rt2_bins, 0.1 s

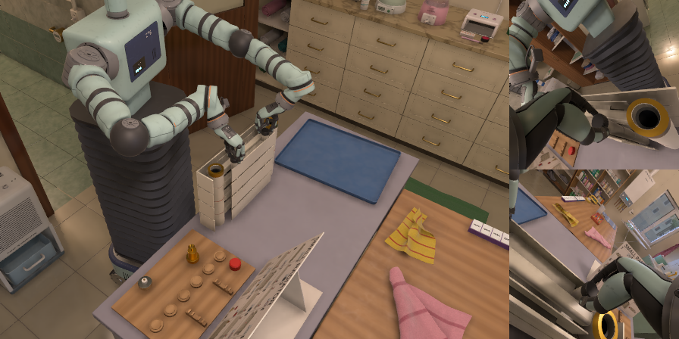R 452 -152 1098, 0 0 -100, 94 -33 0, 15, tips 13 21 105, 12 60 106, 6 37 53. L 495 13 1100, 0 0 -100, 83 55 0, 15, tips 14 -20 104, 12 -59 106, 5 -38 52. Base. Camera 821 -1034 1968, -23 68 -69, 93 36 4

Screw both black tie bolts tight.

0 128 128 128 128 128 167 193 128 127 128 128 130 128 128 128 129 128 128 128 128 128 167 194 128 129 128 128 126 128 128 128 130 128 128 128
